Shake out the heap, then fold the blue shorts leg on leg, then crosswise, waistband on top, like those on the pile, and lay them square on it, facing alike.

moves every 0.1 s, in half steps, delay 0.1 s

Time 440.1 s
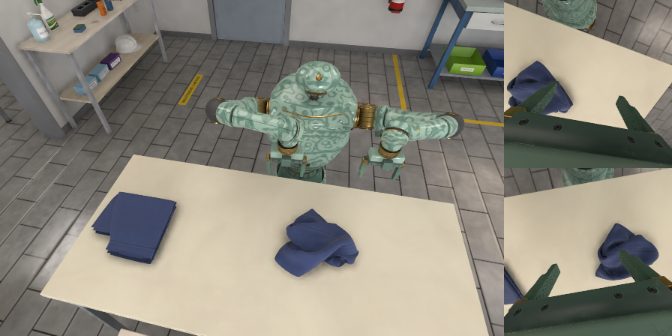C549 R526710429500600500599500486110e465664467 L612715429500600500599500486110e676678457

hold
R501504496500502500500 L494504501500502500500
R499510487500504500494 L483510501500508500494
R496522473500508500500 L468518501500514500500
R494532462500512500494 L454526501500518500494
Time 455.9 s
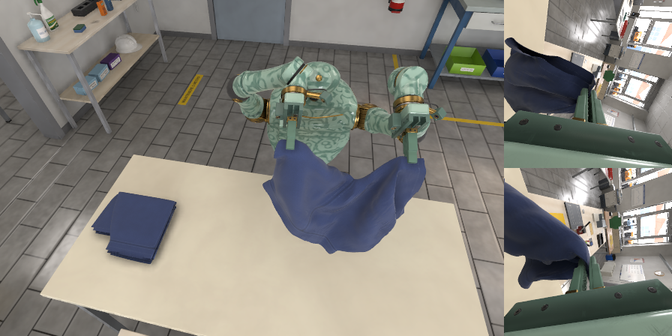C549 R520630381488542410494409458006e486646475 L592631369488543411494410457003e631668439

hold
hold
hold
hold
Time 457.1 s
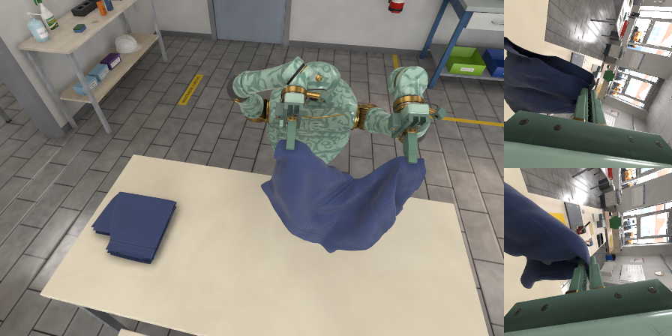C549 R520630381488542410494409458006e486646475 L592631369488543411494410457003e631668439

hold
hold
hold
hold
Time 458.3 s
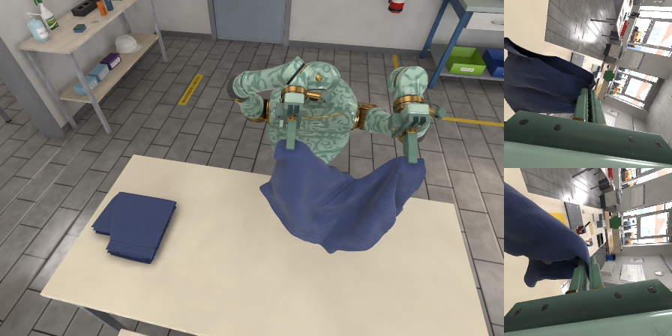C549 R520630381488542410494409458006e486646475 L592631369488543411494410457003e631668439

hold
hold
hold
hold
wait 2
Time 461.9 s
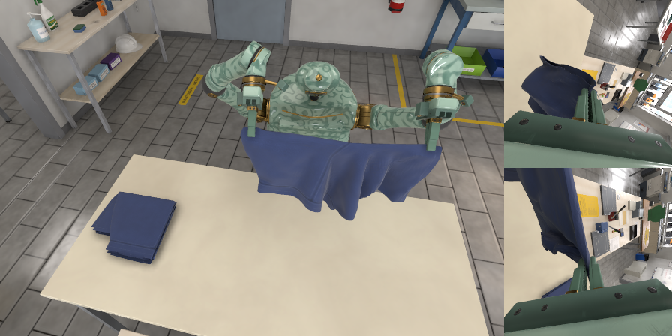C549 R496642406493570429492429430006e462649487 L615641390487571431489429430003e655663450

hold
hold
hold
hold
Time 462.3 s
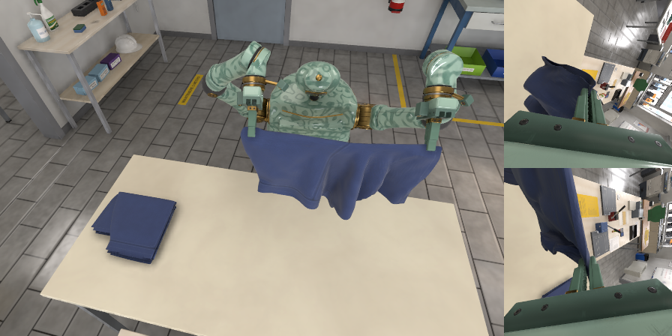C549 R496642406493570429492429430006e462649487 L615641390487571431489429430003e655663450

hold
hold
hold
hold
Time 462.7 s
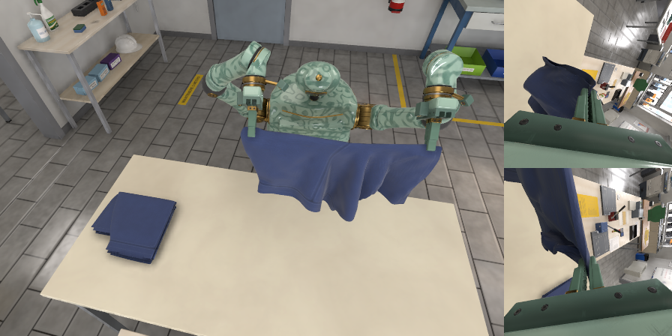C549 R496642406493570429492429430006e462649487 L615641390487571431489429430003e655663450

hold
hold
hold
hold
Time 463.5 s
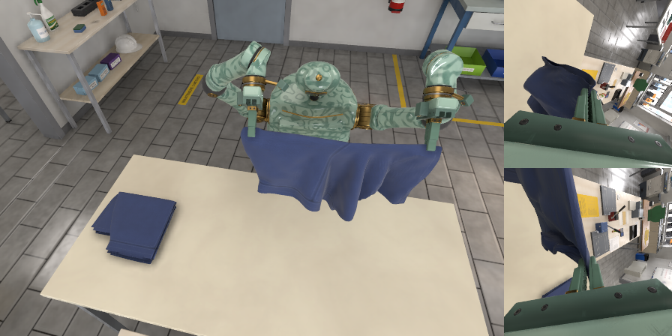C549 R496642406493570429492429430006e462649487 L615641390487571431489429430003e655663450

hold
hold
hold
hold
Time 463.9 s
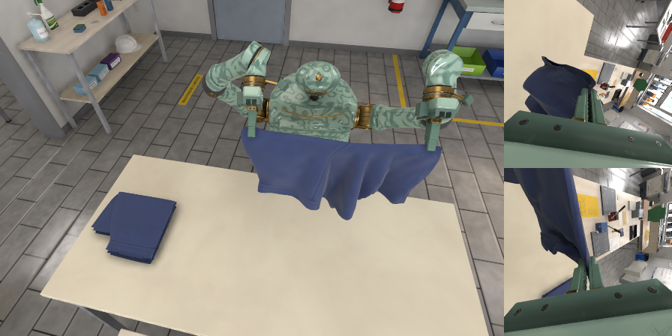C549 R496642406493570429492429430006e462649487 L615641390487571431489429430003e655663450

R494496498 L508498496
R505498496 L497498498
R502498497
L506498499
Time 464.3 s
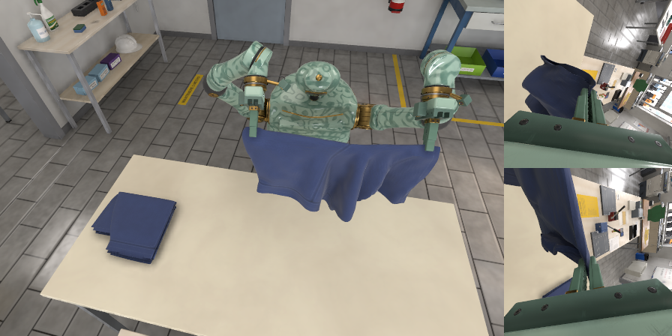C549 R497642406493570429491429430006e463648486 L613642390488571430489429430003e654662450

L507496500498496499500
hold
hold
L508498498
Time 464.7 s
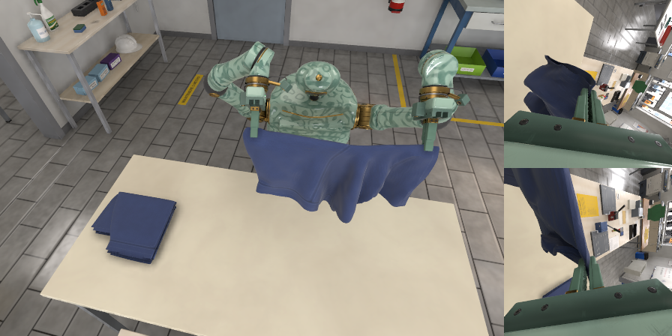C549 R497642405492570429491429430006e464648486 L613641390489571430490429430003e653662450

hold
hold
hold
hold
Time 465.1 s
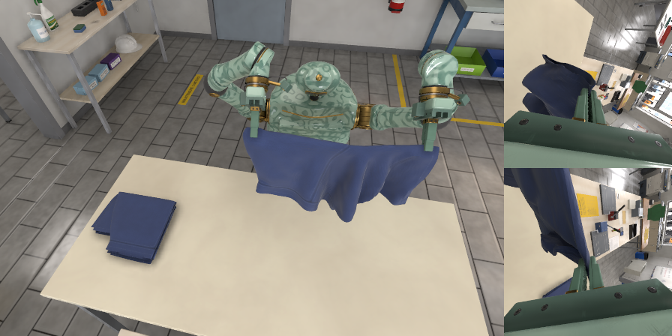C549 R497642405492570429491429430006e464648486 L613642390489571430490429430003e653662450

hold
hold
hold
hold
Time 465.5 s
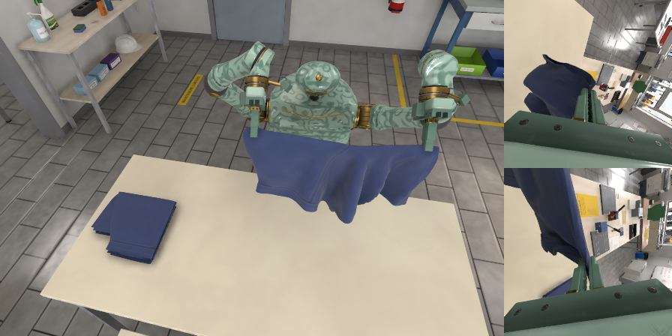C549 R497642405492570429491429430006e464648486 L613642390489571430490429430003e653662450

hold
hold
hold
hold
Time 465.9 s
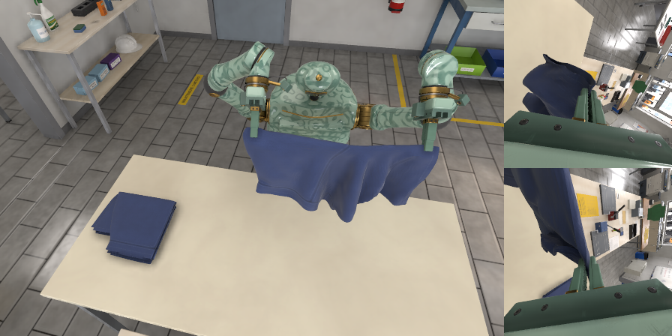C549 R497642405492570429491429430006e464648486 L613642390489571430490429430003e653662450

hold
hold
hold
hold
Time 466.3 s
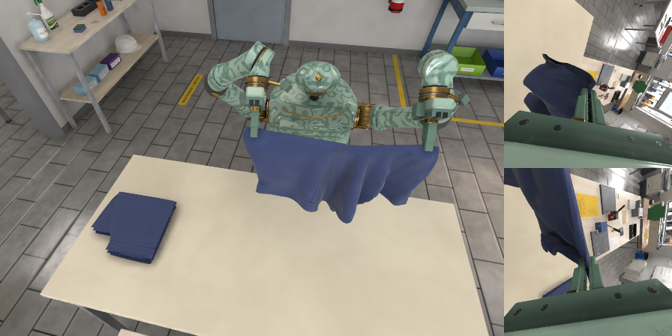C549 R497642405492570429491429430006e464648486 L613642390489571430490429430003e653662450

hold
hold
hold
R492504497 L502496497
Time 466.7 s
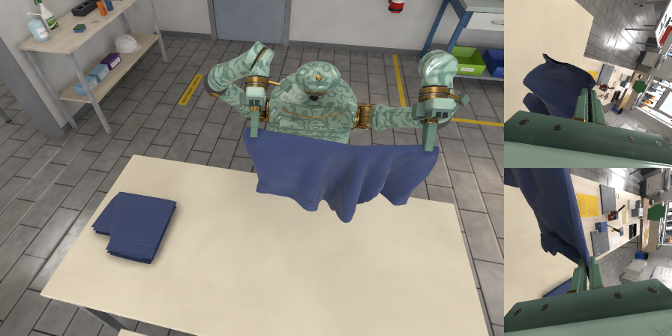C549 R497642405492570429491429430006e464648486 L613642390489571430490429430003e653662450

R493512493502504501500 L494496494
R490524486 L483498489
R491532482503502499500 L474498485497498498500
R492540480504502501500 L466498482496498499500
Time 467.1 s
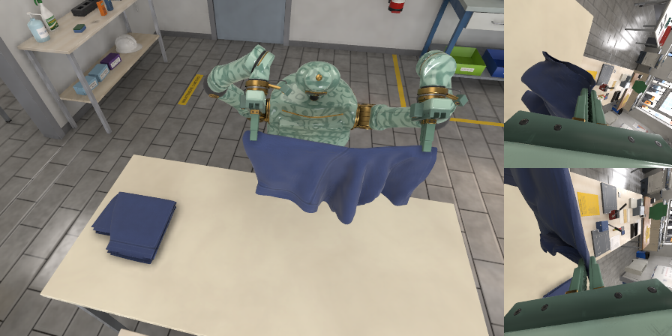C549 R497645404491571430490430430006e463649485 L611641388489571430490429430003e651661449

R493544478504502501500 L460498481496498499500
R494548477504502501500 L457498481
R495548475506502499500 L454496482496500499500
R495548475506502499500 L454496482
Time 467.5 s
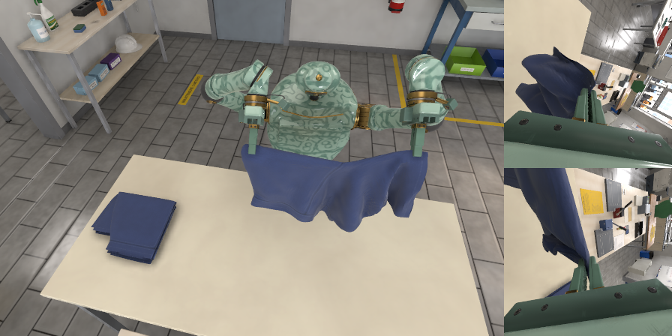C549 R496654399491573433490432427006e461653482 L603642384490570429490428431003e645661446

R497548476504500501500 L454498482496500502500
R496548478504500501500 L456498483496498502500
R496548478506500499500 L455498485496498499500
R496546478 L455496485
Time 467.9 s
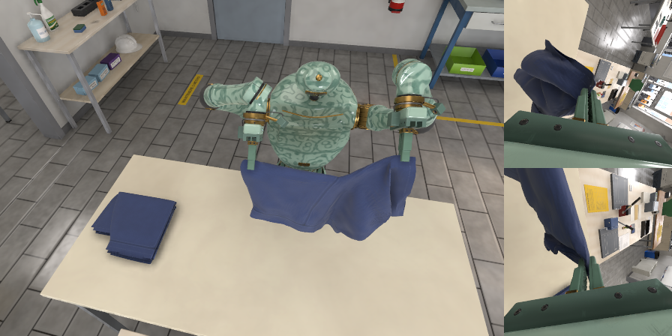C549 R495665394491576436489435425006e459658478 L593641380490568427491427433003e636661444

R496546478506500499500 L456496483496500499500
R496546478506500499500 L456498483
R497546479506502499500 L458498484496500502500
R497548479 L455496485496500502500
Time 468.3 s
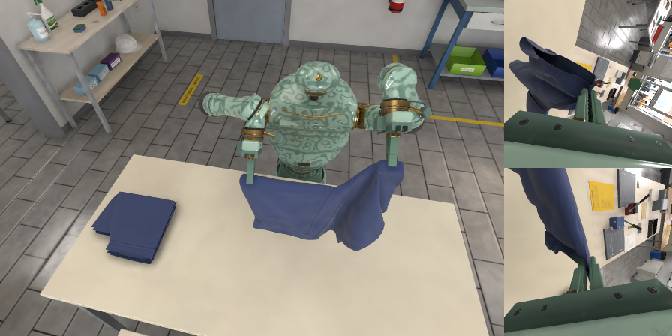C549 R494675389491579439489438422006e458662474 L584641376491567426491425434003e627660443

R497546479504500501500 L457496486496500499500
R496540481506500499500 L461496486496500499500
R497536483 L467498488
R498528489503500499500 L475498491
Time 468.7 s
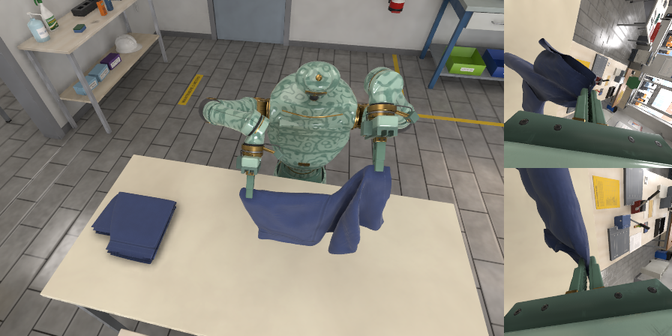C549 R493685384491581442488441420006e458667470 L575641372491565425491424435003e618659444

R500516493 L482496495497500501500
R499506497
hold
R501498503 L501498503
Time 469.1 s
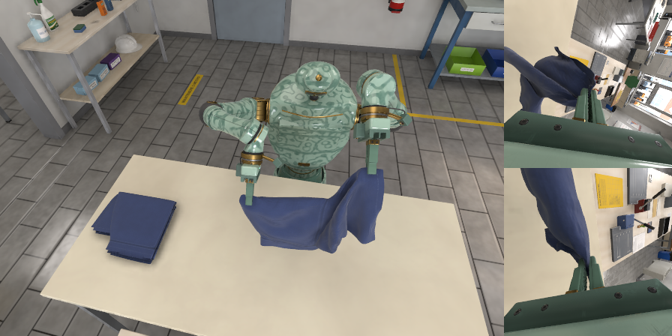C549 R492690381491582443488442419006e458669469 L571641370491564424491423436003e613658445

hold
R501498503502500501500
hold
hold
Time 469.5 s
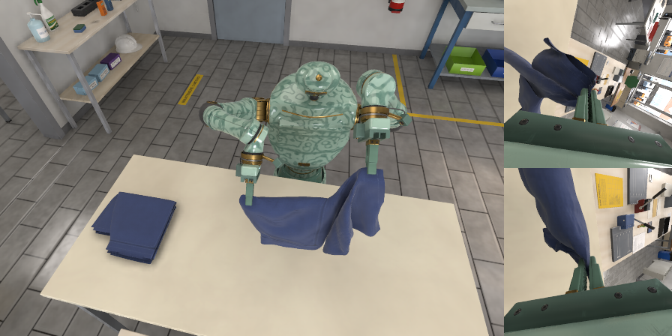C549 R492690381491582443488442419006e459669469 L570641370491564424491423436003e613658445

hold
hold
hold
hold
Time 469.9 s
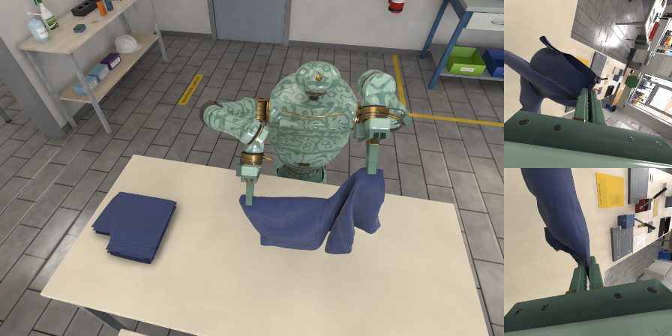C549 R492690381491582443488443419006e459669469 L570641370491564424491423436003e613658445

hold
hold
hold
hold
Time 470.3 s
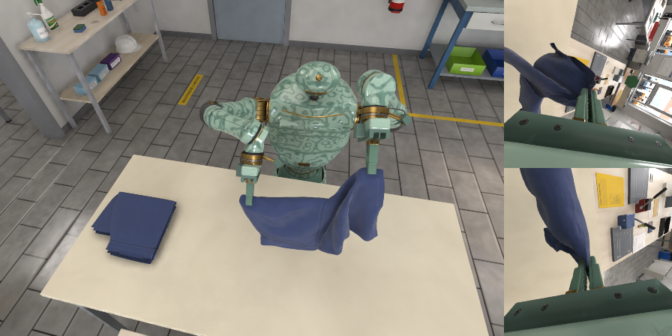C549 R492690381491582443488443419006e459669469 L570641370491564424491423436003e613658445

hold
hold
hold
hold
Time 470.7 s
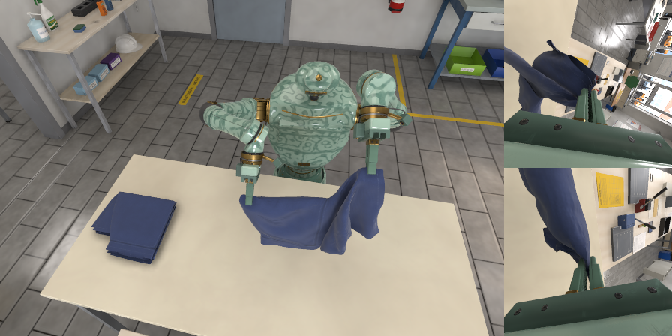C549 R492690381491582443488443419006e459669469 L571641370491564424491423436003e613658445

hold
hold
hold
hold
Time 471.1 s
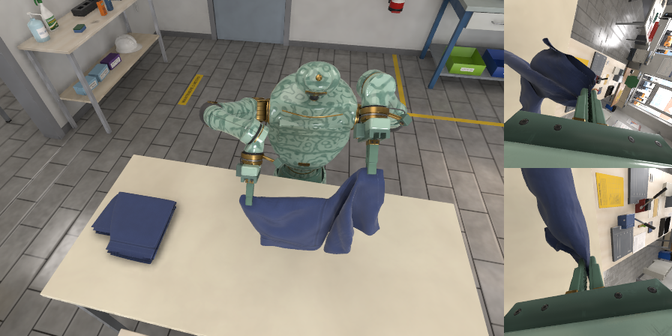C549 R492690381491582443488443419006e459669469 L571641370491564424491423436003e613658445

hold
hold
hold
hold
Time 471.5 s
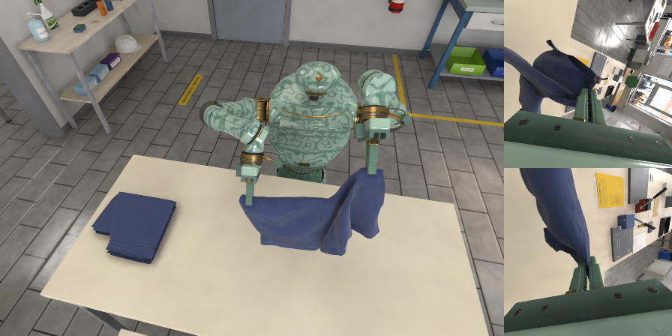C549 R492690381491582443488443419006e459669469 L571641370491564424491423436003e613658445

hold
hold
hold
hold
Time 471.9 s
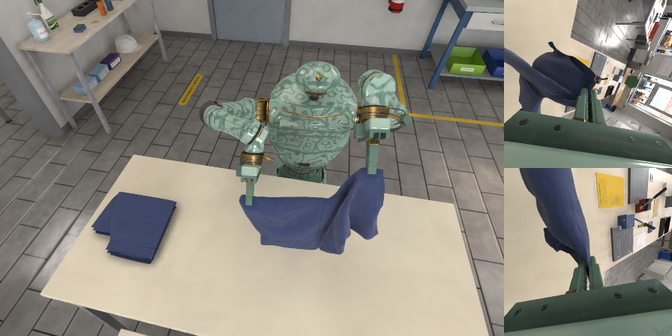C549 R492690381491582443488443419006e459669469 L571641370491564424491423436003e613658445

hold
hold
hold
hold
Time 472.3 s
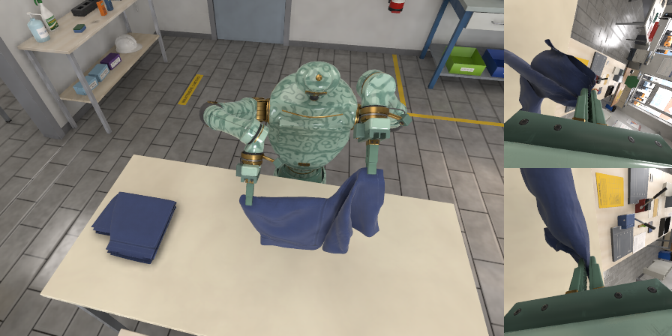C549 R492690381491582443488443419006e459669469 L571641370491564424491423436003e613658445

hold
hold
hold
hold
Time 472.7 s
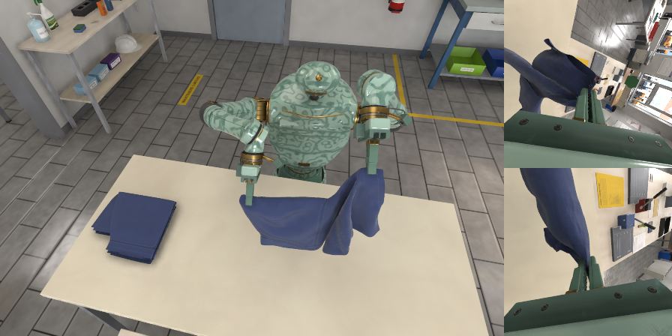C549 R492690381491582443488443419006e459669469 L571641370491564424491423436003e613658445

hold
hold
hold
hold
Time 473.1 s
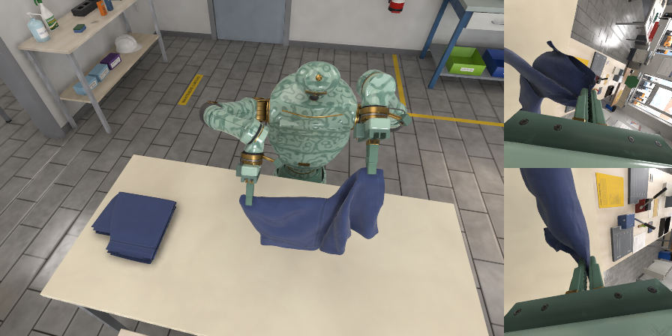C549 R492690381491582443488443419006e459669469 L571641370491564424491423436003e613658445

hold
hold
hold
hold
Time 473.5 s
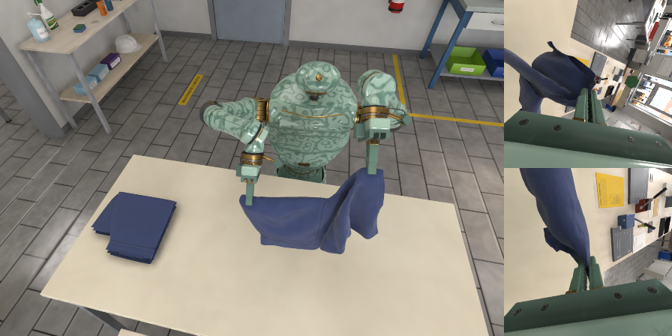C549 R492690381491582443488443419006e459669469 L571641370491564424491423436003e613658445

hold
hold
hold
hold
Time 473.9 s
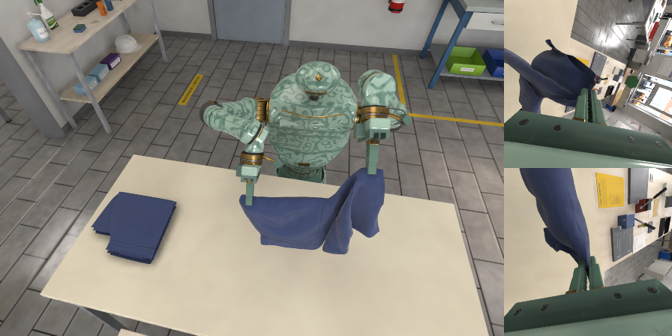C549 R492690381491582443488443419006e459669469 L571641370491564424491423436003e613658445

hold
hold
hold
hold
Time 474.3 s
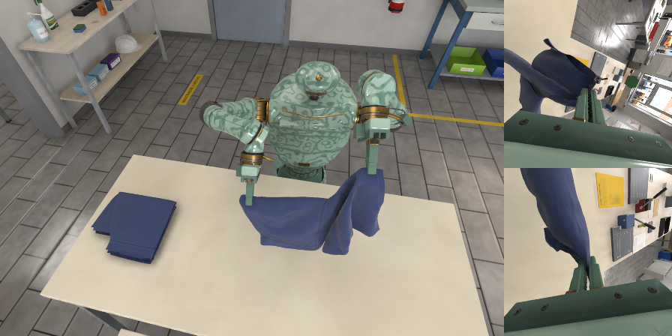C549 R492690381491582443488443419006e459669469 L571641370491564424491423436003e613658445

R504498508 L506498506
R508498513501500498500 L509496511
R514498519 L516496520
R519498525 L518496527499500502500
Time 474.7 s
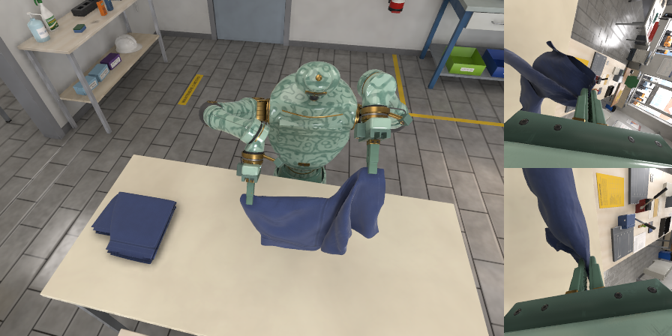C549 R493690382491582444488443419006e458668469 L571641371491564424491423436003e615659444

R525498531502500501500 L523498530497500501500
R527496535503500499500 L527498532
R529496536503500499500 L528498533
R527498535503500499500 L527496535499500502500
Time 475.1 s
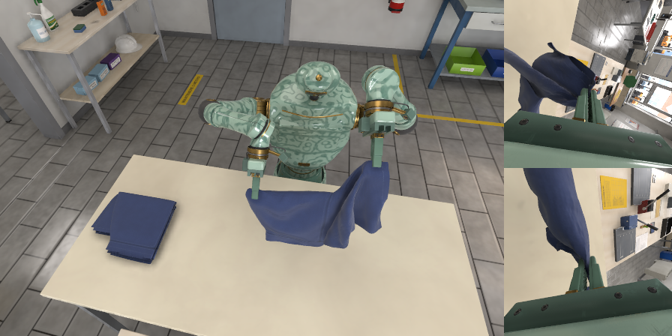C549 R498690388491583444488444418006e458667470 L576641377491563423491422438003e623660443

R527500535 L527496535
R527498535503500499500 L527496535499500502500
R526496537 L527496535
R528498538503498499500 L527496535497500501500
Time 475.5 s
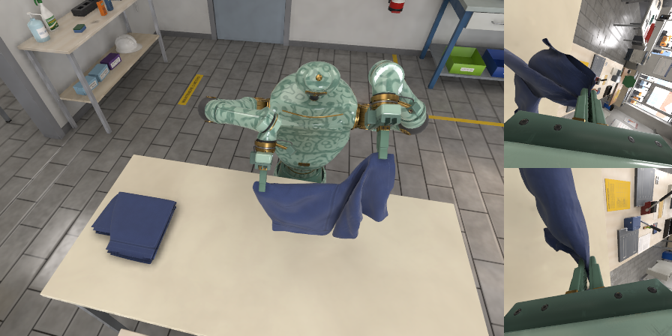C549 R504690395491583446488445417006e458665472 L582641384490562422492421439003e632660443

R529498536503498499500 L527496535
R527498535503500499500 L526496534
R527498535503500499500 L527496532499500502500
R527498535503500499500 L527496535
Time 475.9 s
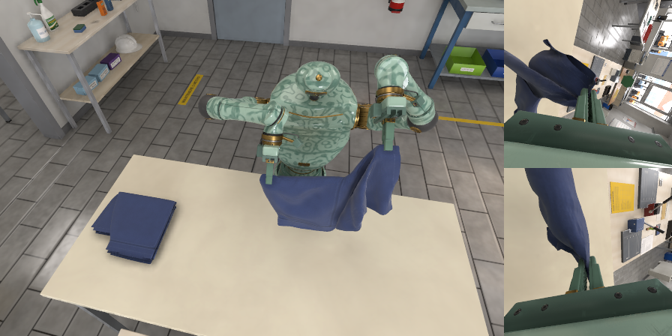C549 R510689403492584447488446417006e458663473 L587641391490561421492421440003e640660446

R529500536504500501500 L527498535
R527498535 L527496535499502502500
R526498537503500499500 L527496535497502501500
R526498537 L528496533
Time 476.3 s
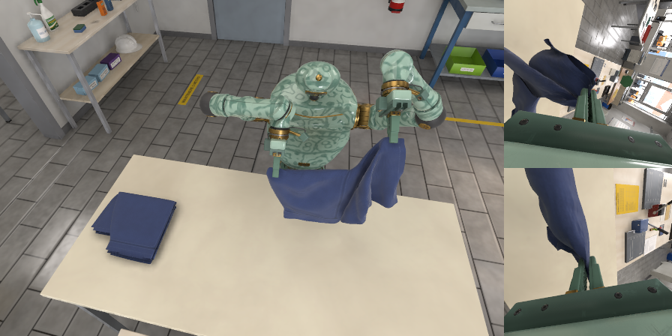C549 R515689410492585448488448416006e460661474 L593641398490560421492420441003e648659449

R527498535503500499500 L527496532
R527500535 L527496535499500502500
R527500535503500499500 L527498535
R527498535503498499500e511496495 L527496535497500501500
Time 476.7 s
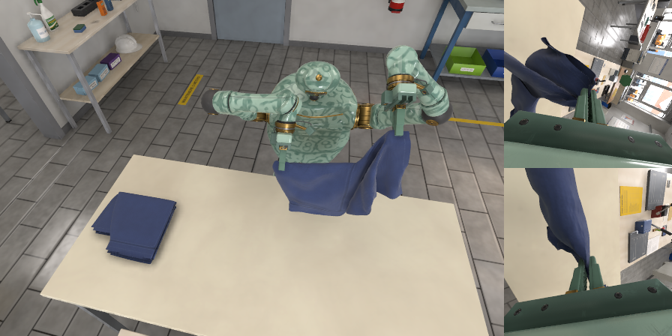C549 R521689417492586450488449415006e462659474 L599640404489559420492419442003e655659454

R525496531 L523496530
R520500528503500499500 L520496528
R516500523 L516498520499500502500
R512498515 L512498515
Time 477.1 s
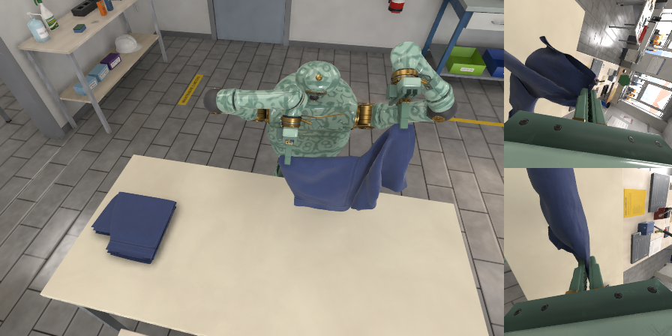C549 R526689424493587451488450414006e464658473 L604640411489558419492418443003e661659458

R506498509
hold
hold
L501498503
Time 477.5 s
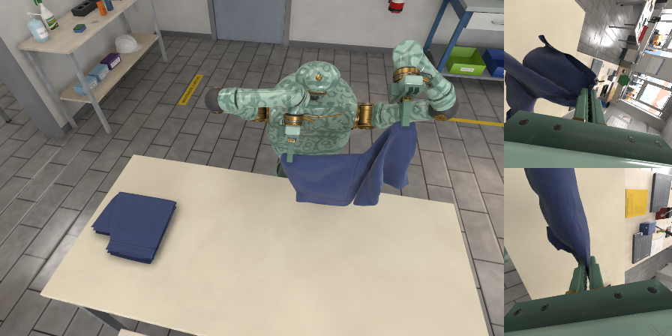C549 R528689426493587451488451414006e465657473 L605640412489557419492418443003e663659459

hold
hold
R498506499 L500502500500500500500
R498514496503500499500 L499508497e498508492
